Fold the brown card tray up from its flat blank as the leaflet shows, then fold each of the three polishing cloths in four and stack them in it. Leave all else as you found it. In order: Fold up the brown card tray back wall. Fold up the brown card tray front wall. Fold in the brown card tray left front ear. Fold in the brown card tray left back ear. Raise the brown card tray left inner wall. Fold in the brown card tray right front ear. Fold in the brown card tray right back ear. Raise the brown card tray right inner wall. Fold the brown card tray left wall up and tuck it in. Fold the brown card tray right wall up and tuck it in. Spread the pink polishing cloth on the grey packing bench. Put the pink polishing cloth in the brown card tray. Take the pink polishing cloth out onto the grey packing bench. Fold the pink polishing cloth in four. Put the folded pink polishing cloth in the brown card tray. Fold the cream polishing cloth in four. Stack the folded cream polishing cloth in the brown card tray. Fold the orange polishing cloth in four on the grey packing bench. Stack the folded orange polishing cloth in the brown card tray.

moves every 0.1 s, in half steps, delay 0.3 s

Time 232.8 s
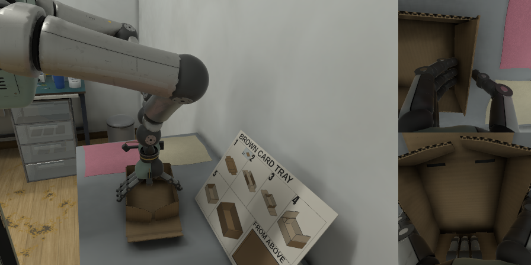C527 R471660437502600500403502477126t500397625i523604627m500602628r477604627e496541385 L464659469500600500478500598025t500521644i523478646m500478646r477479646e433544520

Ri500496503
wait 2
Rt500506506r500503498
hold
Rt500507506r500503498
Ri500499501
hold
Rm500501500r500499501
Rr500498501
hold
Rm500497503r500497502
Rm500498502
Rt500506505m500497502
R499510498i500498502m500497502r500501499
Rm500495503
R499508498m500495503
Ri500497502
Ri500497502r500502498
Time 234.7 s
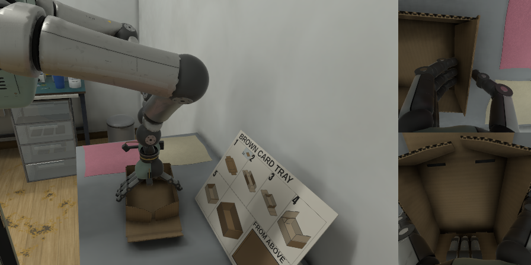C527 R470660437501600500403502477126t500398625i523601630m500599631r477601629e496541385 L464659469500600500478500598025t500521644i523478646m500478646r477478646e433544520

Ri500497502m500501499
hold
Rm500502498
Ri500499500m500503498r500503498
Ri500501500
Ri500501499m500503497r500502498
Ri500501499m500502498
hold
hold
Ri500501499r500501499
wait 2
Ri500502499m500503498
hold
Rm500502498
hold
Rt500505506i500497502m500498501r500501499 Lm500502500
R499508498
Ri500497503
R499510498t500507506i500498501m500501499
Rt500508506
R499508498i500497502
Rt500507506
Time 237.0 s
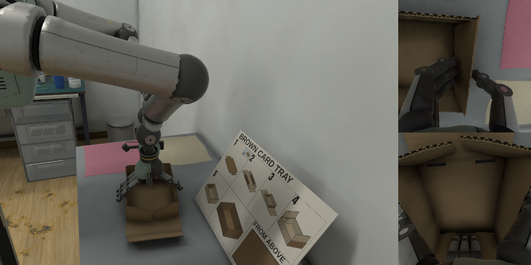C527 R471660437502600500403502477126t500398625i523601629m500602629r477603628e496541385 L464659469500600500478500598025t500521644i523478646m500478646r477479646e433544520

Rt500507506
Lr500502500
hold
Ri500501499
hold
hold
Ri500501499
hold
Ri500502499
hold
hold
Rm500501499
Ri500497502
hold
Ri500497503
R499508498i500498502m500501499
hold
Rt500506506
hold
Ri500496503
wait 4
Rt500507506i500498501
hold
hold
hold
Ri500500499
Ri500501499
Rr500500499
Rt500507505i500503498
Rr500501499
Ri500502498
Rt500506505
Rr500502498
hold
Rt500505505
Rr500502498
Rt500505505i500502498
hold
Rr500503498
Ri500503498
hold
hold
Rr500498502
Ri500498502m500499500r500497502
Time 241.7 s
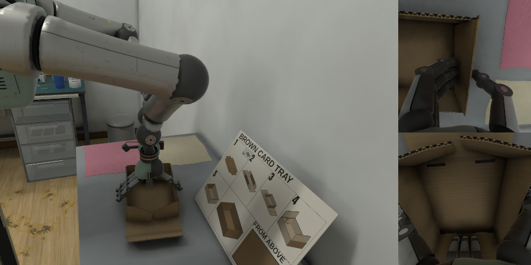C527 R471660437502600500403502477126t500397625i523605626m500602629r477604627e496541385 L464659469500600500478500598025t500521644i523479646m500478646r477479646e433544520

Ri500497502m500499500
Rm500500499r500497502
Ri500497502r500498501
Ri500498501m500503498
Rm500504497
Rr500501499
Ri500501499r500502499
Rr500502498
Ri500502498r500502498
hold
Ri500502498
hold
Ri500503498
Rt500507506r500503498
Ri500502498
Rr500502498
Ri500499501m500499500
Rr500499501
R499510498
Ri500499501m500502499r500500499
R499508498i500498501m500502498r500499501
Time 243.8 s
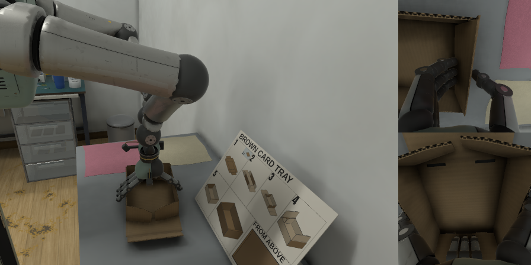C527 R471660437502600501403502477126t500398625i523605627m500603628r477602628e496541385 L464659469500600500478500598025t500521644i523479646m500478646r477479646e433544520

Ri500497502m500502499r500499501
hold
Rt500506506r500499501
Rm500498501r500498501
Rm500497502
Rm500497502r500498501
Rt500507506
Ri500501499
Rr500502499
Rt500507506r500502498
hold
Rt500507506i500501499
hold
Rm500501499r500502498
Ri500502499r500503498
hold
Rr500503498
Ri500498501m500501499
Ri500497502r500499501
Ri500496502
